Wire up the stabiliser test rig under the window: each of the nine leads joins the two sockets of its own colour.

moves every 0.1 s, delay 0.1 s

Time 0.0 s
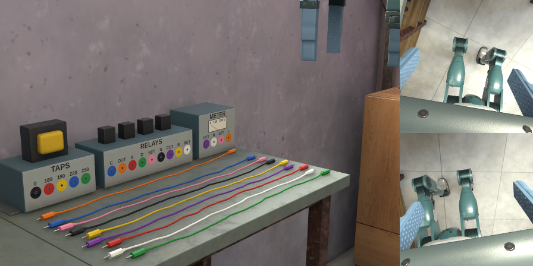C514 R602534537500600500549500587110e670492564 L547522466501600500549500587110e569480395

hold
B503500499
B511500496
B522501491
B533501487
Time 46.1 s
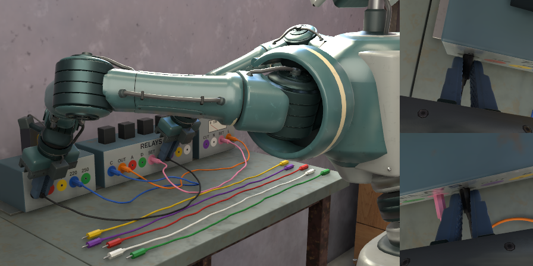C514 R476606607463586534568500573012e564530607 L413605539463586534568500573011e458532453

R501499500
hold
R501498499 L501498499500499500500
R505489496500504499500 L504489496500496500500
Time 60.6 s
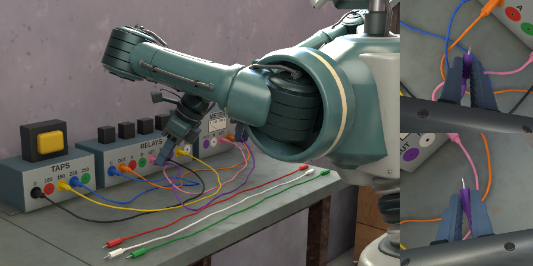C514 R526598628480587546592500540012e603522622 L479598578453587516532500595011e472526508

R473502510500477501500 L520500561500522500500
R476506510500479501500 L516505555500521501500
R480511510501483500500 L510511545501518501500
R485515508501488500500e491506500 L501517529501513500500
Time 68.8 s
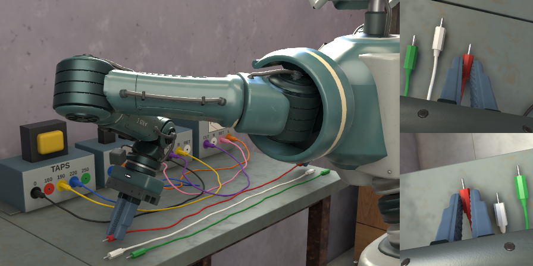C514 R570609616530587540579500438012e614528624 L459609499463587466432500573011e459531450

R464472485500479499500 L493473516500520500500
R450485482500478500500 L486483519500522500500
R442494481500477500500e451492491 L481492521500523500500
R439498480500477500500e452494489 L479496522500523500500
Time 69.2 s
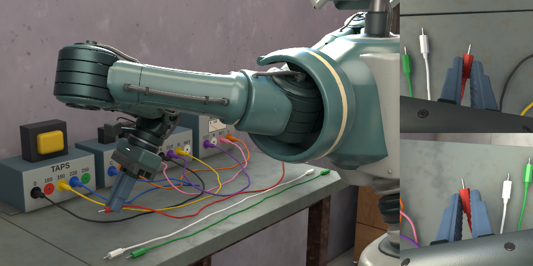C514 R553599609518586547594500466012e598522621 L455599506455587479457500590011e460527448

R439500480499477501500e453498485 L479498523500523501500
R439500480499477501500 L478499523500524501500
R440500480500477501500 L478500522500523500500
R439500479500477501500 L478500522500523500500
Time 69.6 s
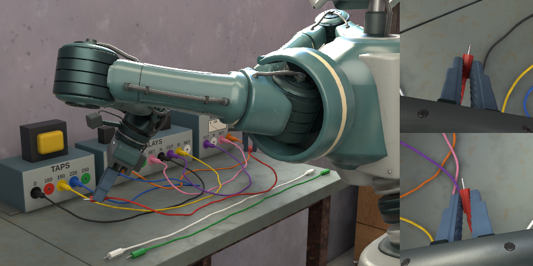C514 R527599601501587550600499499012e579522614 L446598515450587495490500600011e460527447

R439499480500477501500 L479500523500523500500
R439499481500478501500 L479499523500523500500e501497498
R439499481500478501500 L479499522500524500500
R439499480499477501500 L479499522500524500500
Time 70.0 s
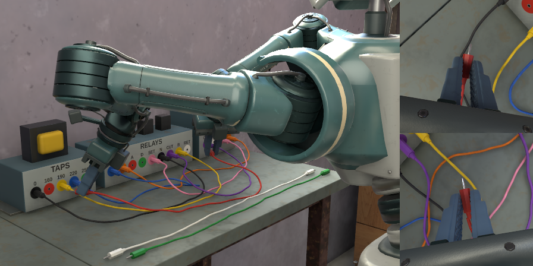C514 R497598592482587547593500536012e565525606 L436598527452587514529500596011e460527447

R439500480499477500500 L479501522500523500500
R440501482500477501500 L479502522500523501500
R447506486500479501500 L481507520500521501500
R457511491500482501500 L483511518500518500500
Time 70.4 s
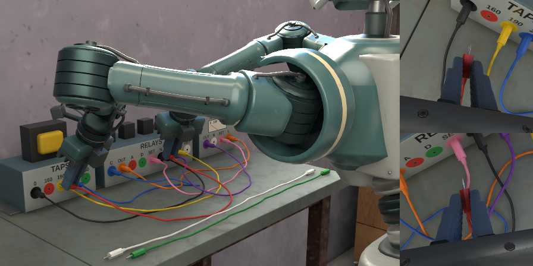C514 R472599584469587538577499564012e553530596 L427600536459587529558500581011e460528448

R473516498500488501500 L488515513500512500500
R487518504500493501500 L493516507500507500500
R496512505 L498511503
hold
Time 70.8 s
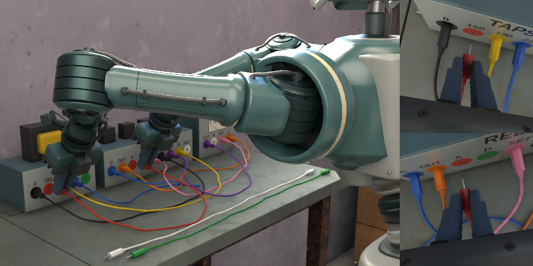C514 R465605583464587534568500573012e551536593 L424605540463587534568500574011e458531452

R500500502500500500500 L500500499
L500500499
hold
L499500501
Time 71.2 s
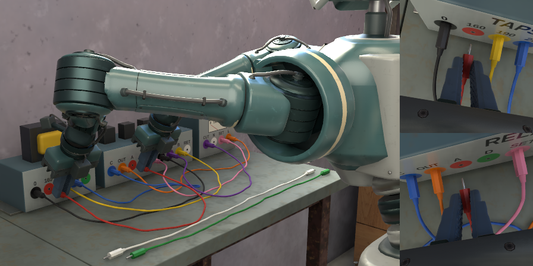C514 R464605584463587534568500574012e551536593 L424606540463587534568500574011e458531451

R497500505 L496499503
R493499509 L492498505
R491500510 L490499507
R490500510 L489500509
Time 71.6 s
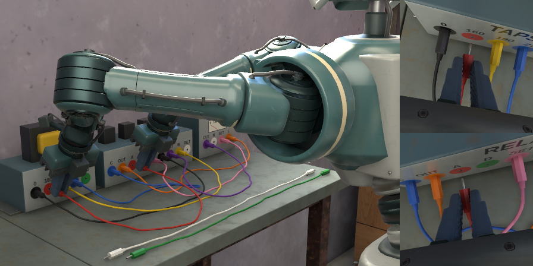C514 R462605587464587534568500574012e550537592 L421605542463587534568500574011e458531454

R487500511 L487500511
R485499514 L485499512
R488499511 L488499509
hold
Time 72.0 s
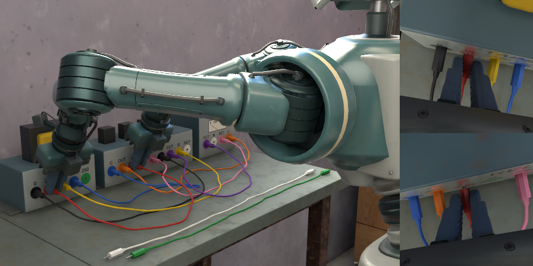C514 R459605589465588533568499573012e548540589 L418605544465588533568500573011e458532458

R492500508 L491499506
hold
R493499507 L491499505
R497499503 L496499501
R501499500 L500499498
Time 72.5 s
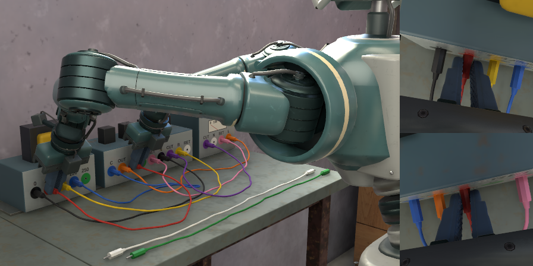C514 R459605589465588533568499573012e548539590 L418605544465588533568500573011e458532458

R502499499 L501499497
hold
hold
R500499500500500500511 L500499498500500500512
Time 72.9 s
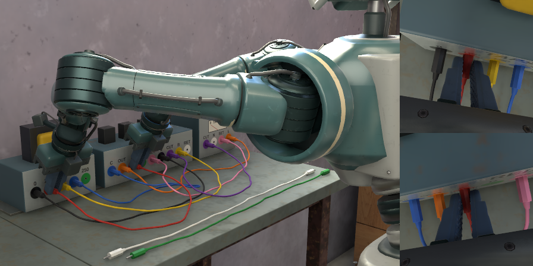C514 R459605589463587534568500574012e549538591 L418605544464587534568500573011e458532457

L499499499
hold
R501498499500501500500 L501499499500499500500
R505489496500504500500 L505490496500496500500
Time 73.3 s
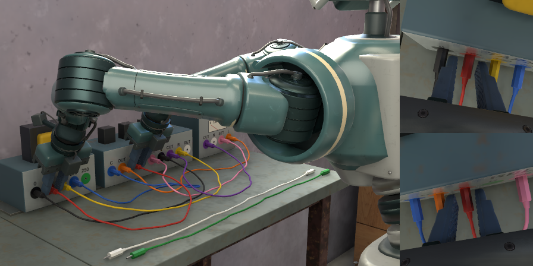C514 R459605589463587534568500574023e549538591 L418605544464587534568500573023e458532456

R511479493500508500500 L509480491500492500500
R525475495501514500500 L515476484500486500500
R540479499500520499500 L520480478500480500500
R554489505500523499500 L524488474500477500500
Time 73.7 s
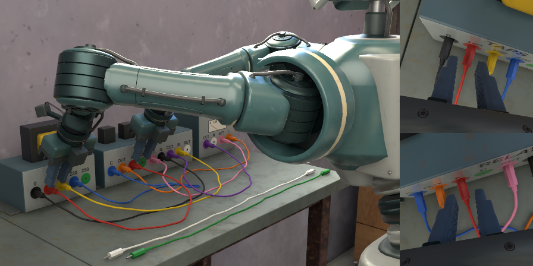C514 R467597587469586539578500562023e552530594 L423597539459587528556500583023e459528451

R564498509500525499500e525479523 L527496470500475500500
R569502512500526499500e526484523 L528501468500475500500
R569502512500526499500 L528503468500474500500
R569503512500526499500 L527503469500474499500e501499496
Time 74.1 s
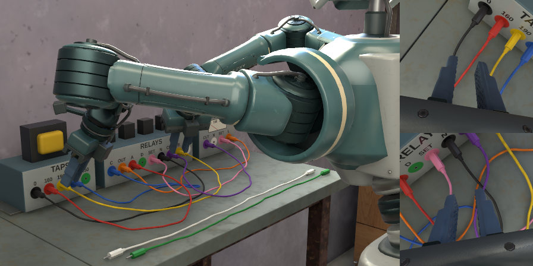C514 R494595590485587548595500530023e563523604 L434595526451586512523500597023e460527446

R569503512500526499500 L527502469500474499500e501498497
R569503512500526499500 L528502469500474500500e501497499
R569504512500526499500 L528503469500474500500
R570503512500527499500 L528503469500474499500
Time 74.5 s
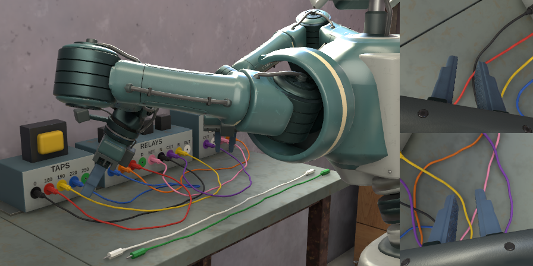C514 R527597596505587550599501489023e577521613 L447596510450586490480499598023e461527445

R570503511500527499500 L529503468500474499500
R569503511500526499500 L529503468500474499500
R567504511500526499500e547501515 L527504470500475500500
R560506510500524499500 L524506473499477500500
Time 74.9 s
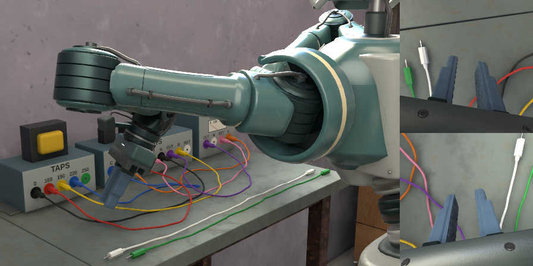C514 R552597599521587545590501457023e596522620 L458597498457587475449499586023e461529442

R550509507499521499500 L520508478499480499500
R531514504500515499500 L512513487500485499500
R514517502500510499500 L505516494500490500500e498503507
R503512500500505499500 L501512499
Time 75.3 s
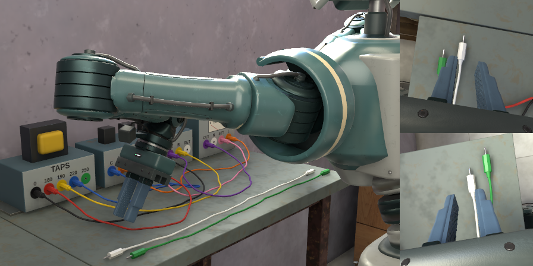C514 R570602602533587538576500435023e606525623 L465602491465587464428500570023e461531442

R501505500500502500500 L500504500500499500500
hold
R500500500
R500501501 L499501500
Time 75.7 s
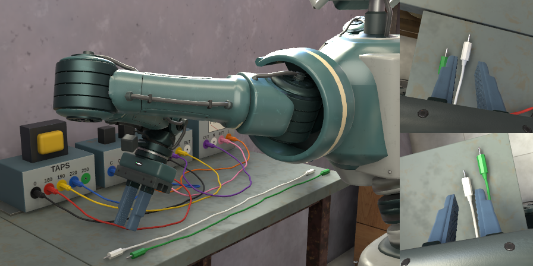C514 R570604602534586537573500432023e606526623 L465604490466586463427500568023e460531443

R501509503 L497508497
R503517505 L494517493500499500500
R506522506 L492522491
R507522507 L492522491
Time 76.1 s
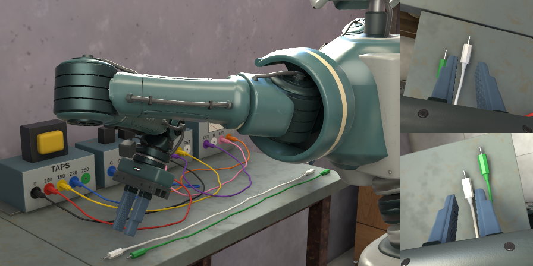C514 R571609603534586537574500432023e606530624 L463608488466587463426500568023e461534441

R506517506 L494517493
R503510505 L496511496
R501505502 L498505498
R501502500
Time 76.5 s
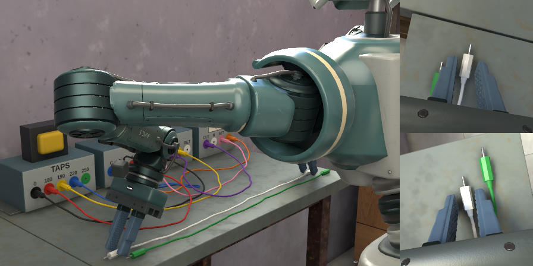C514 R573615606534586537574500432023e608532624 L461615486466587463426500568023e461536440

R500500500 L500500500
R500500500500500500478 L500500500500500500477
hold
hold
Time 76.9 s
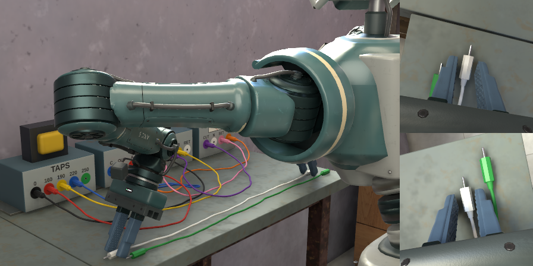C514 R573615606534586537574500432013e608532624 L461615486466587463426500568012e461536440

hold
hold
hold
R499490499500497501500 L501488503501504500500
R497479498500493501500 L504475507501509500500
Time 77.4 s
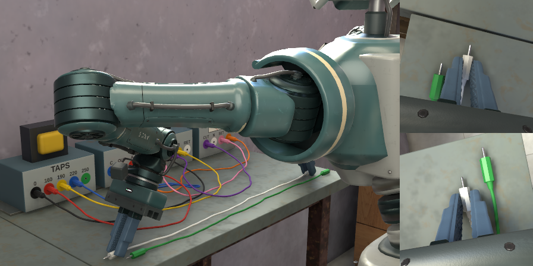C514 R573615605534587537574500433012e608532624 L461615486466587463427500568011e461535439

R494470497500488502500e507480497 L508464515502514500500
R490467499500485502500 L510462526503518500500
R484472505500483502500 L513473544503520500500
R478481512500481502500 L516487559503521500500
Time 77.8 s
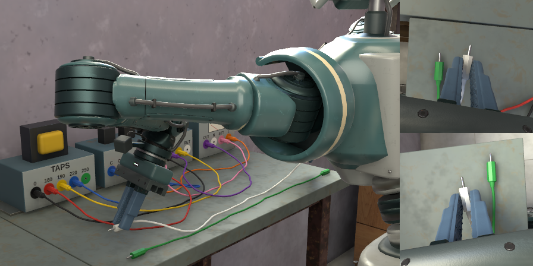C514 R570602605523587542585502448012e612524623 L464600494459588475444497583011e461529443

R474491517500479503500 L517497566502520500500
R473496520500479504500 L517499567503520500500
R473498521500479504500 L518500567504520500500
R472499521500479503500 L517500568504520500500e505496554
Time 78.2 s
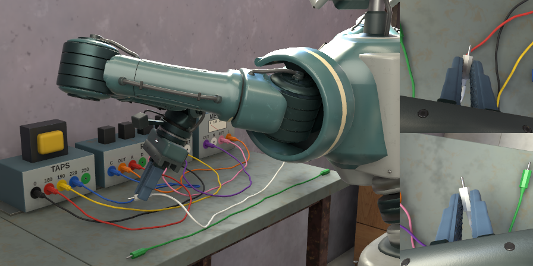C514 R559599612506588547597506475012e616523623 L472598522454588492471494595011e458526470

R472499521500479503500e508499499 L517500568504520500500e509496552
R472499521500479504500 L517500568504520500500
R472499520500479504500 L517500567503520501500
R472499520500479503500 L517500568503520501500
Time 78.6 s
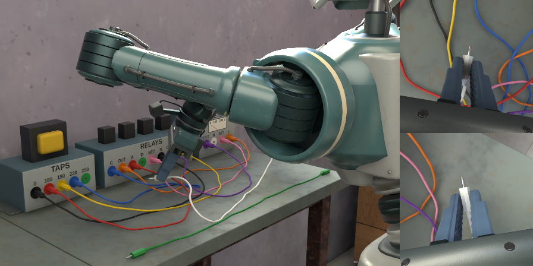C514 R545599622485588545599511510012e619524623 L482598555454588511503489599011e463525491

R472499520500479503500 L517500568504520500500
R472499520500479504500 L516499568504520500500
R472499520500479504500 L516499568504520500500
R472499520500479504500e498500500 L517500568504520500500
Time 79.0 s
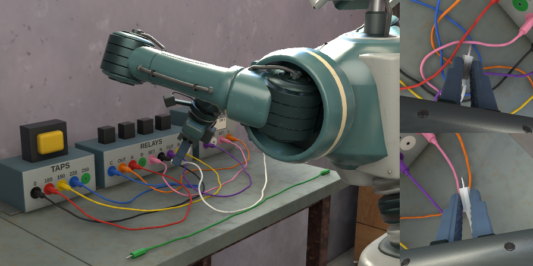C514 R535598630470587538592515536012e620526623 L489598580459588526529485595011e471528507

R472500520500479503500 L516500567504520501500
R472501519500480503500 L515500566503520501500
R475507516500482503500 L513504559503518500500
R478512513500484503500 L508511549503516500500
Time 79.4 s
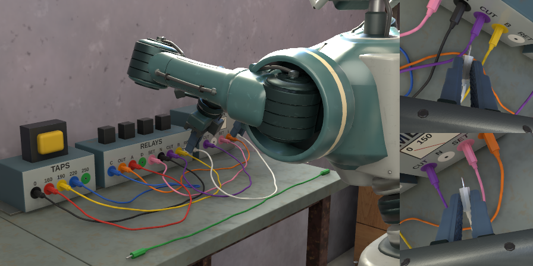C514 R523599639456586527576520561012e617527624 L497598608469586540554481582011e482534521

R484515508500489502500 L501517532503512501500
R490515503501494501500 L497518517502507501500
R495509500501497501500 L496512507
R499503500 L497504502501501500500
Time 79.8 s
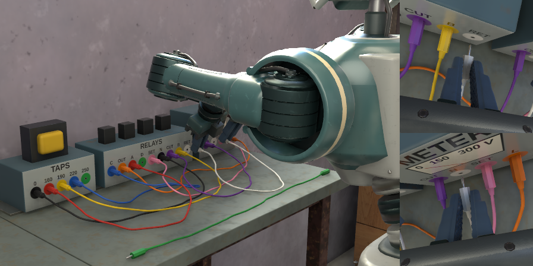C514 R517605641451585521566521572012e613531624 L499605620476585547566479572011e486540525

hold
hold
hold
R500500500
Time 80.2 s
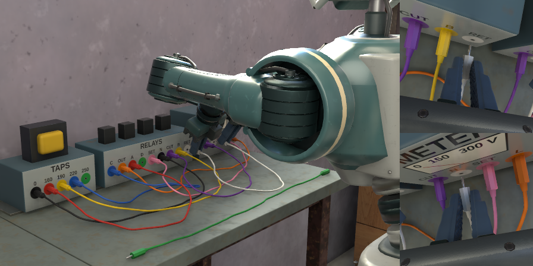C514 R517605642450584520566521572012e613531624 L498605620476584548566478572011e486540525

R499501500 L499501501
R498502500 L498501503
R496503502 L497501506
R493501505 L493501508
R489500509 L489500510
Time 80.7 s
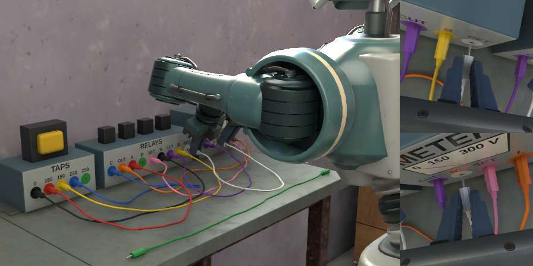C514 R516606642451585520566521572012e611531624 L497606622476585548566478572011e487542526

R486500512 L486500512
R487500511500500500500 L486499512
R490500508 L487499511
L489500509502500502500
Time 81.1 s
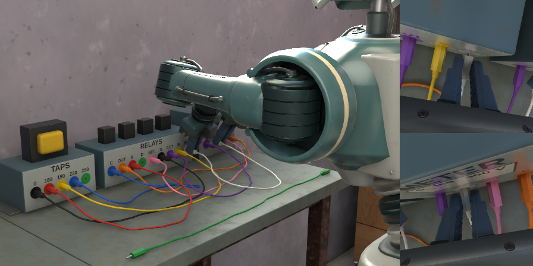C514 R513606645452586520566521572012e608532624 L495606624477586546566479572011e489543528

hold
hold
R496500503 L496500503
R500500499 L501500499
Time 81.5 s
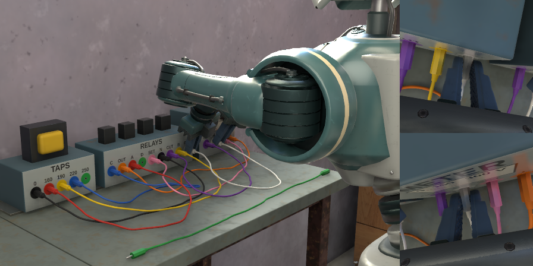C514 R513606645452585520566521572012e608532624 L495606624476585547566479572011e489543527

R501500498 L501500498
L501500498
hold
hold
R500500499500500500511 L500500499499500500512
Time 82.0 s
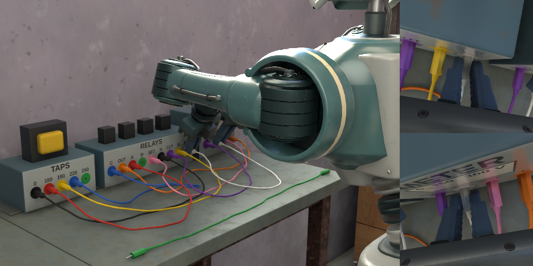C514 R513606645451585521566521572012e609532624 L495606624476584548567479571011e488542527

R499500499
R500500500 L500500500
R501499500 L501498499500499500500
R506491499500503500500e506491499 L503490494500496500500
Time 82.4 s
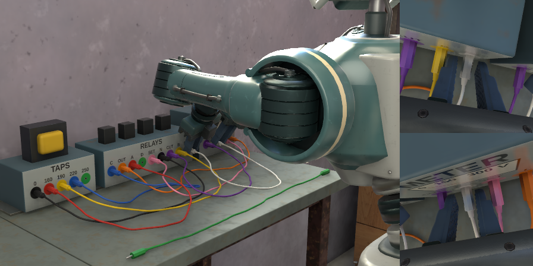C514 R513606644451585521566521572023e609532624 L495606624476585547566479572023e488542527

R511483497500506499500 L504480487499492500500
R517478493500511498500 L502476473498487499500
R523479489500515497500 L500479460498483499500
R528485485500518497500 L495487447498481500500
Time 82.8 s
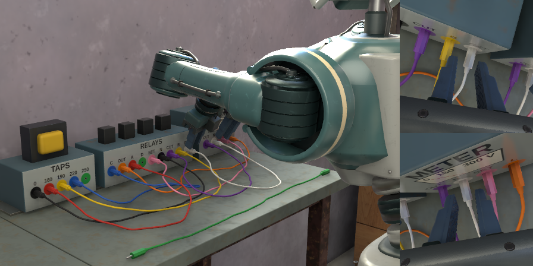C514 R519599642455586526575520563023e614526623 L496598616470586542555480581023e484534523

R530493481500520497500 L491496439497480500500
R532499480500521497500 L489502435496480499500e478483472
R532501480500520497500 L489503435496480499500e480488473
R532502480500520496500 L489502435496480500500e481491472
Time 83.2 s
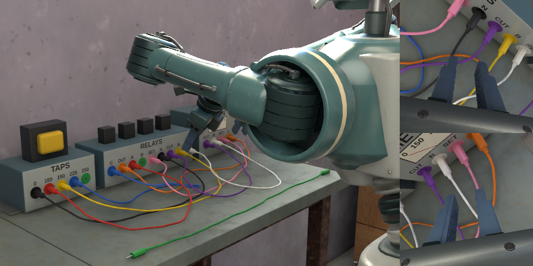C514 R532596634468587538591516539023e620523622 L492596590460587528530484594023e474527511

R531502480500521496500 L489502435497480500500e482493471
R531502479500521497500 L489503434497479499500e483493469
R532502479500520497500 L490502434496479499500e484497469
R532502479500520496500 L490502434496480499500e485498467
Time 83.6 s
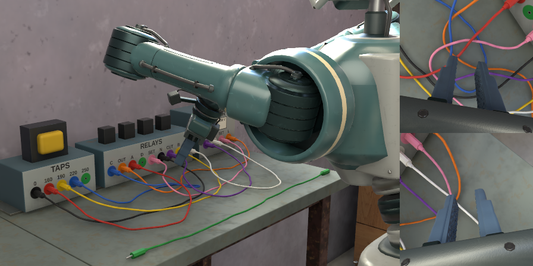C514 R545597625485588545599512510023e620522622 L487596562454588512501487599023e466524498

R532502479500521496500 L490502435496480500500
R532502479500521497500 L490502435496479500500
R532501479499521497500 L490502435496479499500
R532501479499521497500e495497498 L490502434496480499500
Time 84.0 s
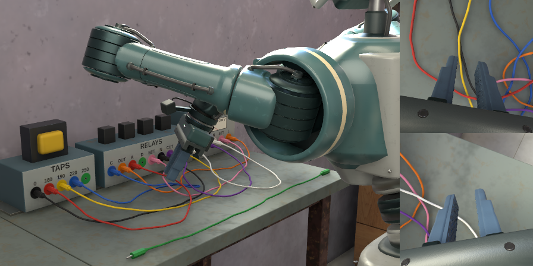C514 R559597616503588547598507480023e619522622 L482597535453588494472492596023e461524481

R531502479500520496500 L490502435496480499500
R531502479500520496500 L490502435496479500500
R530504480500520497500 L491503436496479500500e498505444
R526506482500519497500 L492506442497481499500e503507447
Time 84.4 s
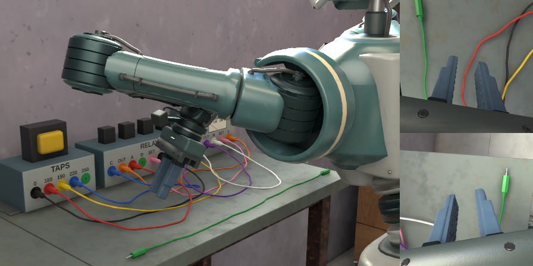C514 R572598607521588543588503452023e618521622 L478597508458588476445497584023e458526459

R521509486500516497500 L494509452497483499500
R512513492500511498500 L496514470497487500500
R505515497500507499500 L498516487498491500500
R501510500499504499500 L499511497499495500500
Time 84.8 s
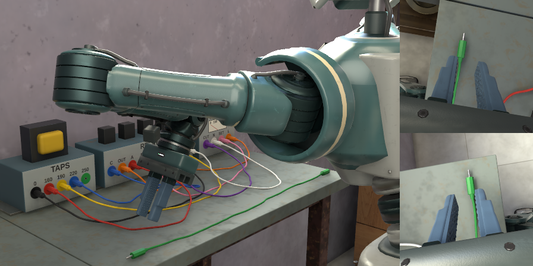C514 R580602602532587538576500435023e615524623 L475602491465587465428499570023e459531447

L500504499
R500500499500500500500
hold
L500500500
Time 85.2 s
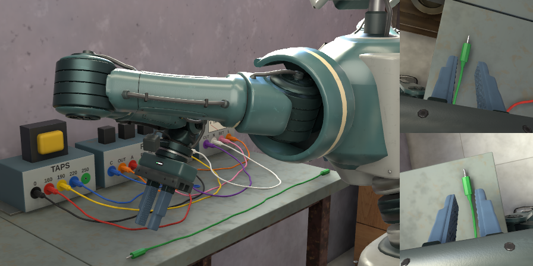C514 R580604601534586537574500433023e615525623 L475604490466587463426500568023e459531448

R500502501 L500502500
R502509503 L498509497
R504517506 L495517495
R506522508500501500500 L493522493
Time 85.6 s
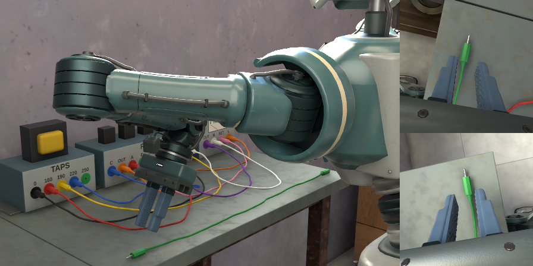C514 R581606602534587537574500433023e615527624 L474606490466587463426500568023e459533447

R507523509e510519503 L492522492
R506518507e512518503 L494517493500501500500
R504511504 L497510496
R502505502 L498505498
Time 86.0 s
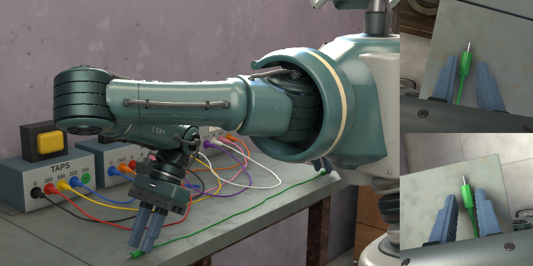C514 R583615605534587537574499433023e619533624 L472614487466587463427500568023e459536445

hold
hold
R500500500500500500477 L501500501500500500477
hold
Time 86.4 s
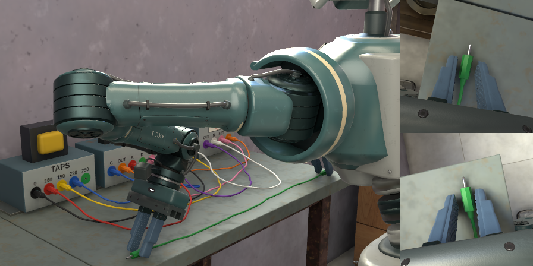C514 R584615606534587537574500433022e619534624 L471615486466587463427500568018e459537445

L500500500
hold
hold
hold
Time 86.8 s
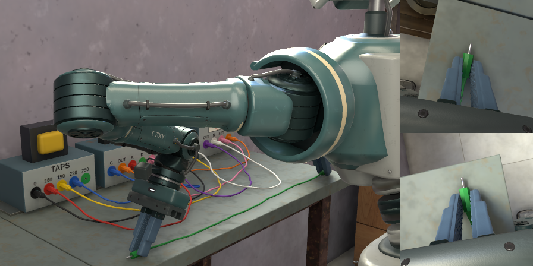C514 R584615606534587537574500433012e619533624 L471615486466587463427500568011e459537444

R499489498500496500500 L501489502500503500500
R496476496500492500500 L503477505500507500500
R488465494500487501500 L503468509500513500500
R478463493500482500500 L500466515500517500500e502482500
